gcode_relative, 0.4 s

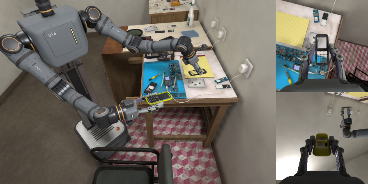R 680 118 308, 36 93 -4, -93 36 0, 48. L 618 549 189, 24 44 -86, 88 -48 0, 45. Camera 1001 -205 817, -57 42 -70, 66 74 -10

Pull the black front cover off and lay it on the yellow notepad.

T1 G91 G1 X-0.1 Y0.3 Z0.0 A0.0 B0.0 C0.0 S39.9
T2 G91 G1 X-51.8 Y70.7 Z-39.8 A1.1 B-0.6 C-1.3 S36.7
